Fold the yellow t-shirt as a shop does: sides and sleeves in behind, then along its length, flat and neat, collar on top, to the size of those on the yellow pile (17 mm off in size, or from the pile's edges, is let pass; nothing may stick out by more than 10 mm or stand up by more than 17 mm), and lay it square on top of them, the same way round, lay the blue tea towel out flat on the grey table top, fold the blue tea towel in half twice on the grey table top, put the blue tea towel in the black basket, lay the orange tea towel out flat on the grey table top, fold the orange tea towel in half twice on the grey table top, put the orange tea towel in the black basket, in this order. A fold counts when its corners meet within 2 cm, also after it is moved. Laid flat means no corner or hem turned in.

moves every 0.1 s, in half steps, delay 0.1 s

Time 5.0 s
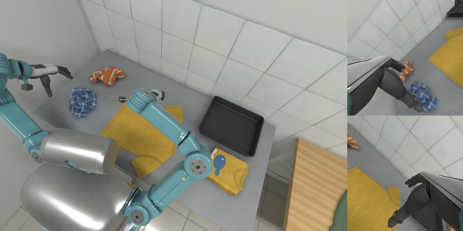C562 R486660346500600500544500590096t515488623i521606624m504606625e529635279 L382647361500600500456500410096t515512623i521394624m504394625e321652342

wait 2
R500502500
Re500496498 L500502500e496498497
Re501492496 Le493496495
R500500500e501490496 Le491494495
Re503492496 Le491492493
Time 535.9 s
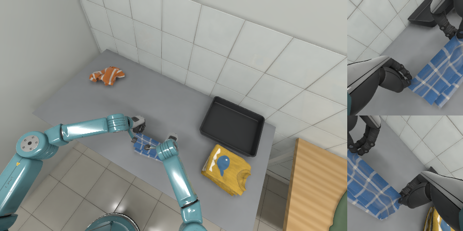C562 R506695309494599489537513592000t514538625i522550626m505550625e524649223 L466695329495599488449487415000t516456622i525446625m504447624e386648291

R501444504507500497500 L501446504507500497500e499468496
R505446509507500497500 L505448509507500497500e503472494
R508456513505500497500 L508456513507500497500
R508470515 L508472515
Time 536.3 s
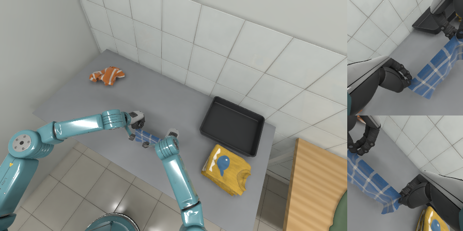C562 R507683311497600493537508593000t514538625i522550626m505550625e524643223 L466683331497600493449492415000t516456622i525446625m504447624e386641291

R501502504495500503500 L501500504495500503500
R495528491489500506500 L495528491487500506500
R493538481485500508500 L490538482483500508500
R489534476482500510500 L487534478482500510500
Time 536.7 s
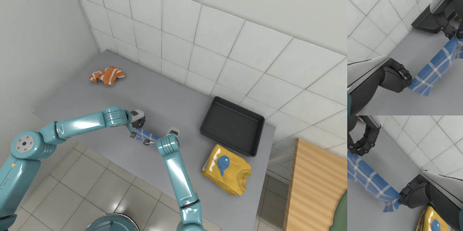C562 R507684311495599490537512592000t514538625i522550626m505550625e522643224 L467684331495599489449488415000t516456622i525446625m504447624e388641290

R486524472480500509500e498500500 L484526471482500510500
R485520467480500509500e500500498 L485518467482500510500
R483514465483500508500 L483514465482500510500
R483514465483500508500 L483514465482500510500
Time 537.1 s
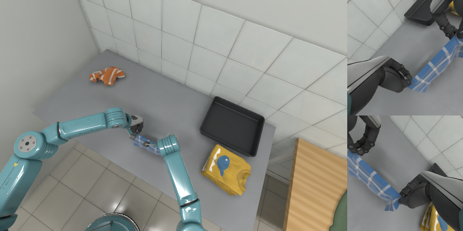C562 R503690304488596475535528589000t514538625i522550626m505550625e522644224 L463690324488596475450472418000t516456622i525446625m504447624e388644290

R485512467485500508500 L483512467483500508500
R486510472487500508500 L486510472485500506500
R489506476489500506500 L489508476489500504500
R492504483491500505500 L490504482491500505500
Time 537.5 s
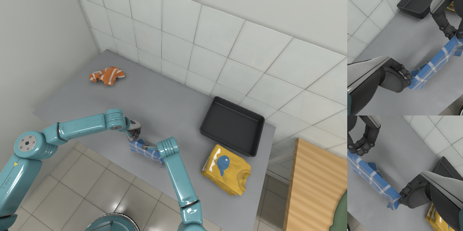C562 R500692297483592466534538586000t514538625i522550626m505550625e523646224 L460692317483592465452461421000t516456622i525446625m504447624e387645291

R494504489493500503500 L494502489493500503500
R497502493496500501500 L497502495
hold
hold
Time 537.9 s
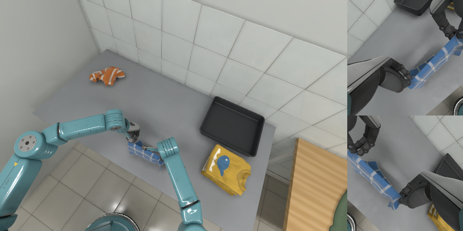C562 R499693294481590461533543584000t514538625i522550626m505550625e524646224 L458693314481590461453457423000t516456622i525446625m504447624e387646291

R500500500
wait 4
R502504502 L500504500
R503508505 L502508502
R505516509500498502500 L503516508500502502500
R504522511 L504522511
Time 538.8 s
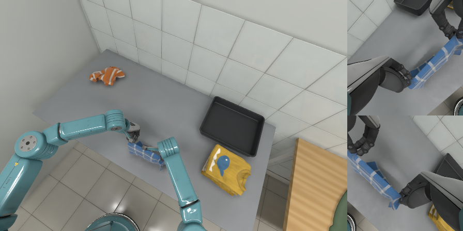C562 R499694295481590461532543584000t514538625i522550626m505550625e523647224 L459694315481590461453457423000t516456622i525446625m504447624e387646291

R504526511500498498500 L507526509
R505524509505500497500 L505526509504500499500
R505524507507500497500 L503524508507500497500
R503524505507500497500 L501524504507500495500
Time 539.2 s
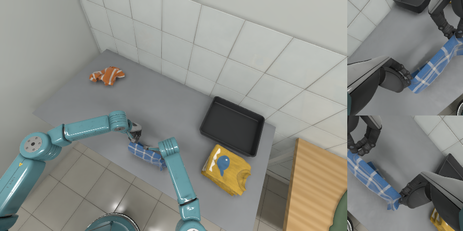C562 R500699297482591463532541585000t514538625i522550626m505550625e523650225 L460699317481591463452458423000t516456622i525446625m504447624e389649291

R502524502507500497500 L502524502509500495500e483502504
R500522500509500495500 L500522502509500495500
R500522498511500496500e516502488 L498520500509500495500
R500520498508500497500 L498522498508500497500
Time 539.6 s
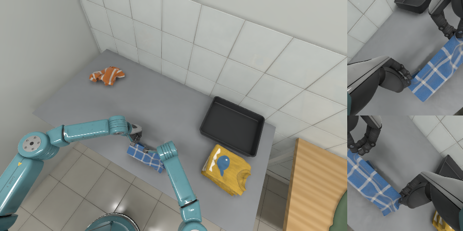C562 R500704298485593468533535587000t514538625i522550626m505550625e525652223 L460704318484593468451464421000t516456622i525446625m504447624e386650292

R500514500507500497500 L500516498507500497500
R500510500 L500508500
L498504500502500498500
hold
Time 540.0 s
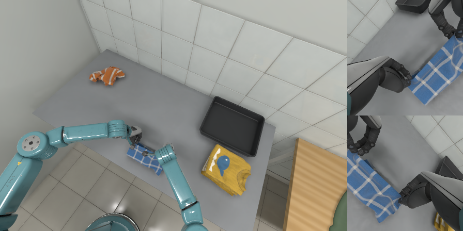C562 R500707298486595472534531589000t514538625i522550626m505550625e527653222 L460707318486595472450468419000t516456622i525446625m504447624e384651292

L500500500
hold
hold
R499502496502500498500 L499502496502500500500
R495506491506500499500 L495506491504500499500
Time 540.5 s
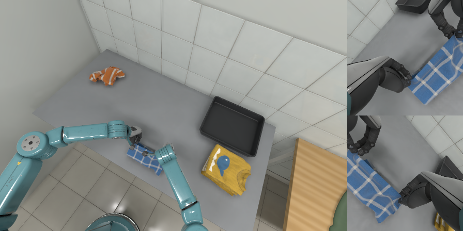C562 R500707298486595472534531589000t514538625i522550626m505550625e526653222 L460707318486595472450469419000t516456622i525446625m504447624e383652292

R492512485509500495500 L492512487509500495500
R491516478511500494500 L491516480511500494500
R487518476513500494500 L489520476513500494500
R488520474515500494500 L488522474513500494500
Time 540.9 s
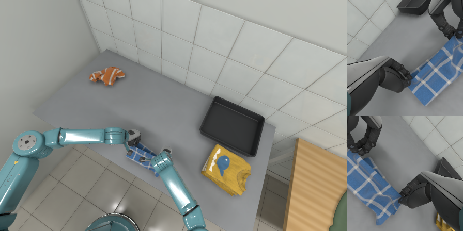C562 R499710295490597479535523591000t514538625i522550626m505550625e530653219 L459710315489597479449476417000t516456622i525446625m504447624e379652293

R488522472515500494500 L486522474513500492500
R488522474513500494500 L486522474513500492500
R486522474513500494500 L488522474513500494500
R486522474513500494500 L488522474513500494500
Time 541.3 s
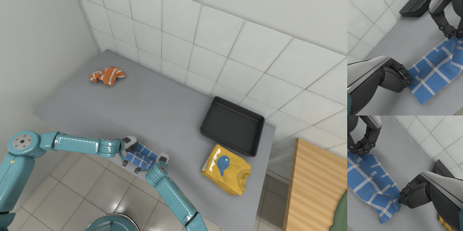C562 R496714290494599488536513592000t514538625i522550626m505550624e534656214 L456714310494599488448487415000t516456622i525446625m504447624e373654294

R488520474513500494500 L488522474511500494500e482506501
R489520476511500494500 L487520476511500496500
R493516481507500495500e505504493 L490514482508500497500
R494510489505500497500e503500496 L494512489505500497500
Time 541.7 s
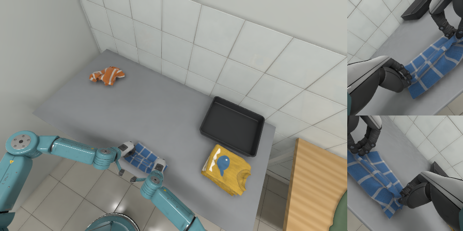C562 R494719285499600499536502593000t514538625i522550626m505550624e537659211 L454719304499600498448498415000t516456622i525446625m504447624e370656294

R497506495 L497506495502500498500
hold
hold
hold
Rt504526489i497482492m500494497 Lt502482491i495513494m501505497
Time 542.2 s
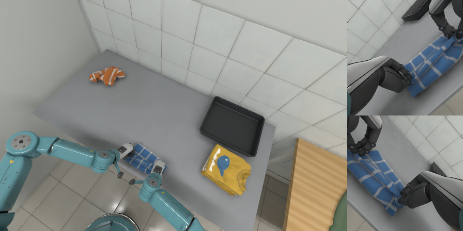C562 R493720284500600500536500593000t514538625i522550626m505550624e537659211 L453720303500600500448500415000t516456622i525446625m504447624e369657294

Rt503510495i499498498m499505499 L500502500t500497498i496503498m500496500
Rt501491499i499515500m499517501 Lt499515501i498489500m500486501
Rt501485500i499516500m500516501 Lt500521502i499484500m500484501
Rt501481501i499520499m500518501 Lt501523503i498482501m500486501
R500500500502500500500t500488501i500513499m500509500 Lt500513502i498490501
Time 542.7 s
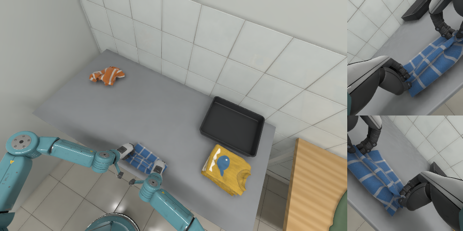C562 R493720284500600500536500593007t515536623i521557626m504559625e537659211 L453720303500600500448499415007t515462622i522441624m504439625e369657294

Rt500496500i500506500 Lt500504500i499497500
Li500501500
hold
Ri500499500
hold
Lm500501500
hold
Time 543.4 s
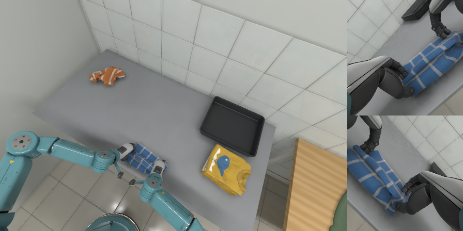C562 R493720284500600501536499593034t515522624i521571625m504572625e537659210 L453720303500600500448499415034t515478624i521429625m504429625e369657294

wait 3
R500496500 L500496500
R500492500 L500492500
R500488500 L500488500
R500486500 L500486500
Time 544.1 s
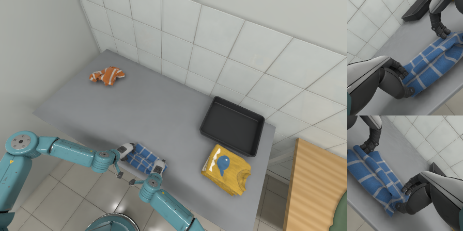C562 R493719284500600501536499593034t515522624i521571625m504572625e537659210 L453719303500600499448499415034t515478624i521429625m504429625e369657294

R500488500 L500488500
L500494500
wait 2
R502498500 L500498500
R502494500 L500494500500502500500
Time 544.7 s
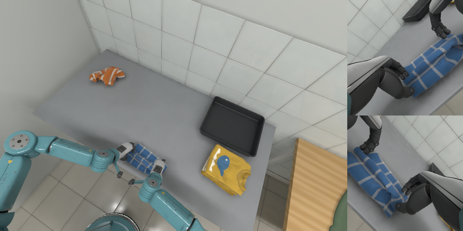C562 R493717284500600501536499593034t515522624i521571625m504572625e537658210 L453717303500600500448500415034t515478624i521429625m504429625e368655294

R502486498500498500500 L500486502500506500500
R502480498498496500500 L499480504500508500500
R504474499498494500500 L499474506502512500500
R506472499500494500500 L499472506502514500500
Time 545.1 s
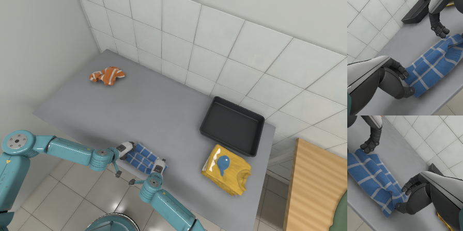C562 R493715283500600500535500594034t515522624i521571625m504572625e538656209 L453715304500600500446499416034t515478624i521429625m504429625e367654294

R507472497500494500500 L501476506500518500500
R507476495500492500500 L503482507500522500500
R509476495500490500500 L505486509500526498500
R509478495500488500500e511482483 L505488509500530500500e484490498
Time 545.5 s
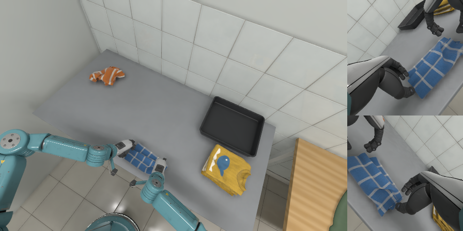C562 R495709283500600500530500595034t515522624i521571625m504572625e539654207 L453709305500600500434500425034t515478624i521429625m504429625e364652294

R511478496500488500500 L504490511500530500500e488488498
R513480494500490500500 L506490511500530500500
R513482492500490502500 L508492513500530500500
R513480492500490500500 L510492514500532500500
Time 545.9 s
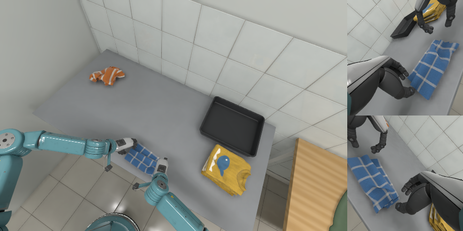C562 R497704281500600500522500598034t515522624i521571625m504572625e542651203 L454707307500600501419500441034t515478624i521429625m504429625e362650294

R513482492500490500500 L510494514498532500500
R516484490500488500500 L512494514500530500500
R518486488500488500500 L514496514500530500500
R518486488500490500500 L514496516500532500500
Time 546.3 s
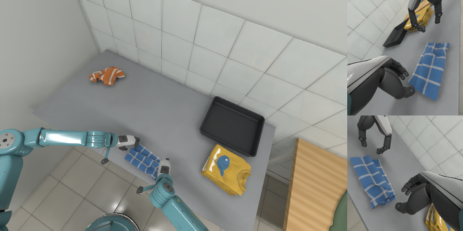C562 R500700280500600500514500599034t515522624i521571625m504572625e544649199 L457706310500600500408500461034t515478624i521429625m504429625e362651294

R518488488498490500500 L513496518500530500500
R518492488498490500500 L516498516500528500500
R518494490500492500500 L514500514500526500500
R513496492500492500500 L512500514500522500500
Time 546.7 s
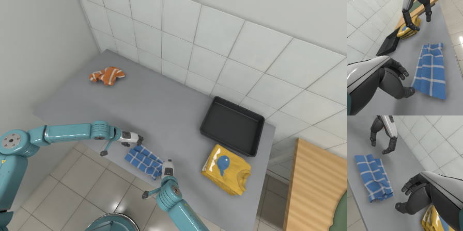C562 R504698277500600499506501600034t515522624i521571625m504572625e546649194 L460705314500600500402500482034t515478624i521429625m504429625e366653294

R509498493 L507500509502514500500
R507498497500498500500 L503500505502506500500
L502500500500502500500
R500500500 L502500500
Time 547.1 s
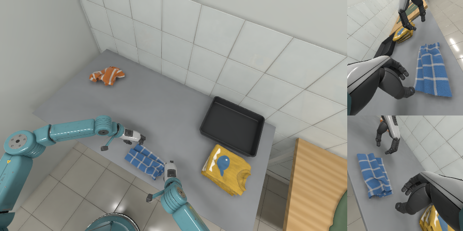C562 R506697276500600500503500600034t515522624i521571625m504572625e547649191 L462705316500600500400500493034t515478624i521429625m504429625e369655294

hold
hold
L500500500500504500500
L502500500500508500500
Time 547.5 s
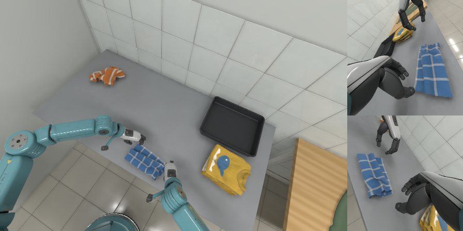C562 R506697276500600500503500600034t515522624i521571625m504572625e547649191 L462705316500600500400500493034t515478624i521429625m504429625e370655294

L508502501500514500500
L510504499500522500500
L512508500500528500500e527506498
L512510500500530500500
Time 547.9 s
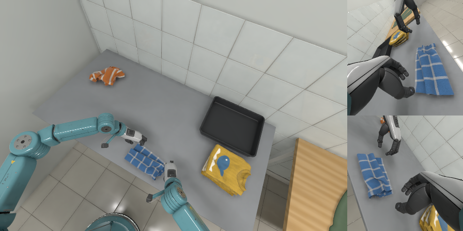C562 R506697276500600500503500600034t515522624i521571625m504572625e547649191 L463705316500600500400500504034t515478624i521429625m504429625e373657294

L512514500502530502500
L510518499502530502500
L508520499500530502500
L508520501500530500500
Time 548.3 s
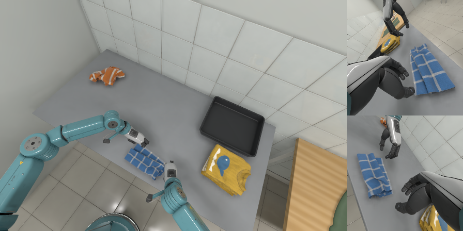C562 R506697276500600500503500600034t515522624i521571625m504572625e547649191 L466709316499600501404499529034t515478624i521429625m504429625e380659293

L506524501500530500500
L504526501502530502500
L504526499502528502500
L502528498500524500500
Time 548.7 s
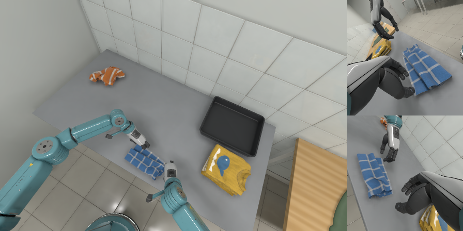C562 R506697276500600500503500600034t515522624i521571625m504572625e547649191 L467714316498600501413498549034t515478624i521429625m504429625e389663291

L500534500500514500500
L500536502
L500528502
L500516500
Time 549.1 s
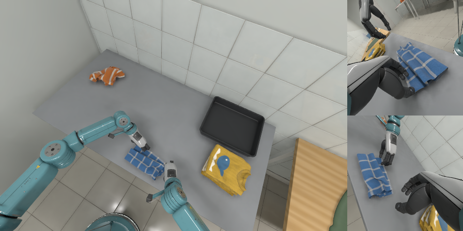C562 R506697276500600500503500600034t515522624i521571625m504572625e547649191 L467721316498600501418498557034t515478624i521429625m504429625e395666289

L500508500
hold
hold
hold
L500504498
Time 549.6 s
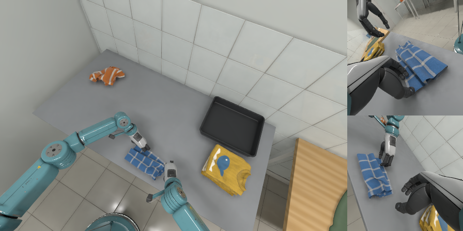C562 R506697276500600500503500600034t515522624i521571625m504572625e547649191 L467722316498600501417498556034t515478624i521429625m504429625e395668288

L502510498
L502514500
L502510500
L500508500m500499500
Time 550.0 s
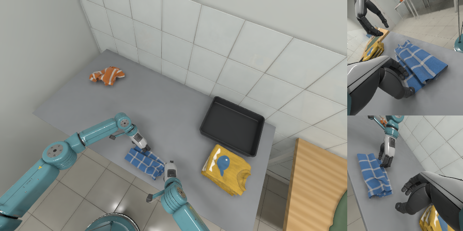C562 R506697276500600500503500600034t515522624i521571625m504572625e547649191 L467724316498600501417498556033t515478624i521429625m504430625e396668288

hold
hold
L498508502m500498501
hold
Lm500497501
Li500498501
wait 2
L500510500t500496500i500504500m500504500
L502508500i500505500
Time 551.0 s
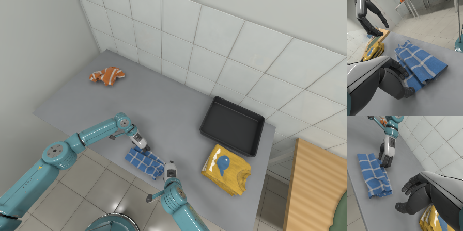C562 R506697276500600500503500600034t515522624i521571625m504572625e547649191 L467724316499600501417499556033t515478624i521429625m504429625e396669288

L502508500i500505500
L500508500t500497500i500505500m500504500
Lt500497500i500505500m500504500
L500508502i500505500
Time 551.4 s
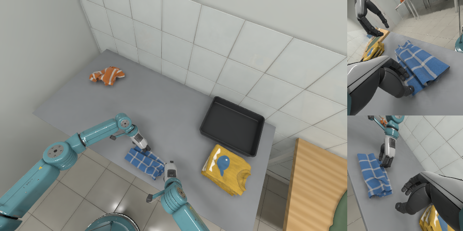C562 R506697276500600500503500600034t515522624i521571625m504572625e547649191 L468724315499600501417499556024t516473624i521435625m504434625e396669288

L500510502t500497500i500505500m500504500
L500510500t499496500i500505500m500504501
L500508500i500506500m500504501
L500508500t500496500i500506500m500504500
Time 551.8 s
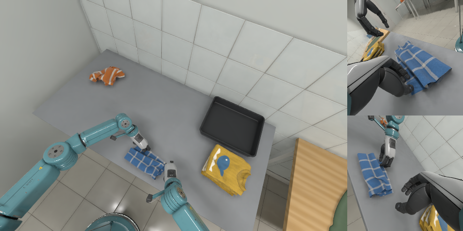C562 R506697276500600500503500600034t515522624i521571625m504572625e547649191 L469724315499600501417499556017t515471624i521439626m504439625e397669287

L502510500t500496500i500506500m500505500
Lt500495500i500507499m500505500
Lt500495500i500507499m500505500
L498508502t500495500i500507499m500505500
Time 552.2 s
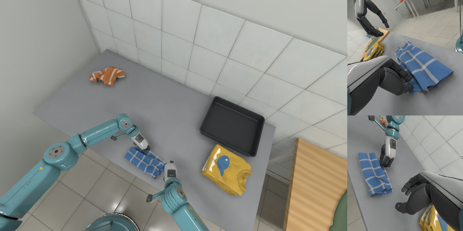C562 R506697276500600500503500600034t515522624i521571625m504572625e547649191 L469724315499600501417499556008t515468624i521445626m504444625e397669287

L498508502t500494500m500505500
Lt500494500i500500499m500505500
Lt500498500m500505500
Lt500491498i499507498m500503499
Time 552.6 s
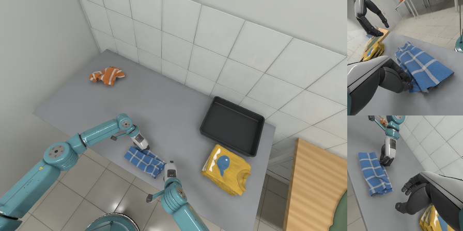C562 R506697276500600500503500600034t515522624i521571625m504572625e547649191 L469724315499600501417498556001t516465626i521449626m504449626e397669287

Lt501479492i499514494m500506496
Lt503469487i498520491m501509495
Lt503467485i496522489m501509494
Li494520490m501509495
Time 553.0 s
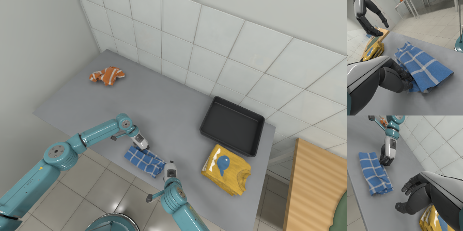C562 R506697276500600500503500600034t515522624i521571625m504572625e547649191 L469724315498600501417498556000t516465625i523451625m504452625e397669287

Li496521489
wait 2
Li496521490
L500500500
L500500502
L501500504
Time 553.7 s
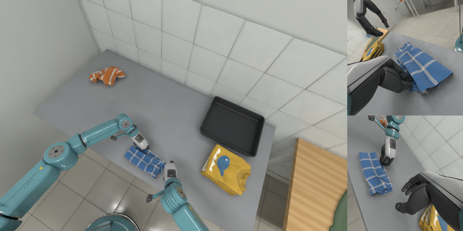C562 R506697276500600500503500600034t515522624i521571625m504572625e547649191 L469724315498600501417498556000t515464625i522451625m504452624e397668287

L501490506
L499476508500498500500
L496460512498494498500
L496448514498494498500
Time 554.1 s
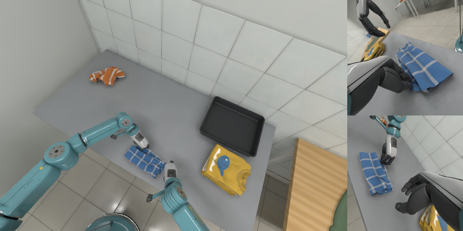C562 R506697276500600500503500600034t515522624i521571625m504572625e547649191 L469721316498600501417498556000t515464625i522451625m504452624e398667287

L498442512498494498500
L499438508500494500500
L499438508500494500500
L499436506500494500500
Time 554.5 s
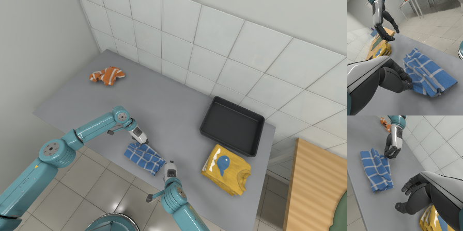C562 R506697276500600500503500600034t515522624i521571625m504572625e547649191 L469709318500600500415499552000t515464625i522452625m504452624e396662289

L499436506500492500500
L497436504500494500500
L497438504500494500500e498462500
L499438504500494500500e501460496
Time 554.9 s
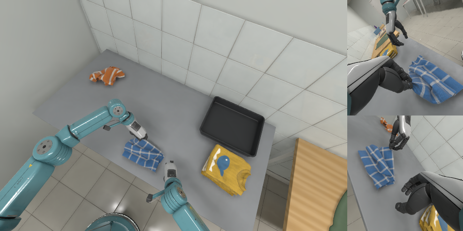C562 R506697276500600500503500600034t515522624i521571625m504572625e547649191 L468696320500600500412499548000t515464625i522452625m504452624e395655289

L498436502500494500500
L496436499498494500500
L496436499498494500500
L496438497500494500500
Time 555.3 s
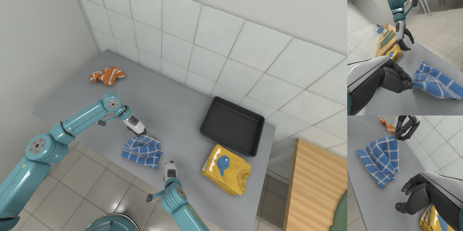C562 R506697276500600500503500600034t515522624i521571625m504572625e547649191 L468682320500600500410500544000t514463625i522452625m504452624e395647289

L495438495500492500500
L493438495500494500500
L495446495500494500500
L497454493
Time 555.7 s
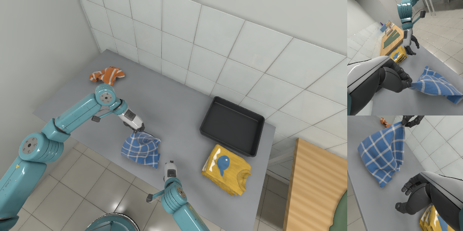C562 R506697276500600500503500600034t515522624i521571625m504572625e547649191 L466668319500600500408500539000t513459624i522453625m504453624e395640287

L497468495500496500500
L496480497
hold
L500496500
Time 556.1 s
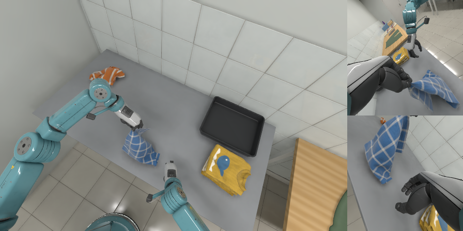C562 R506697276500600500503500600034t515522624i521571625m504572625e547649191 L466661318500600500407500537000t513459624i522453625m504453624e395637286

hold
hold
hold
hold
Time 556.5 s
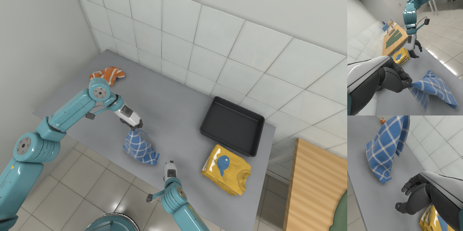C562 R506697276500600500503500600034t515522624i521571625m504572625e547649191 L466660318500600500407500537000t513459624i522453625m504453624e395636286

hold
hold
hold
hold
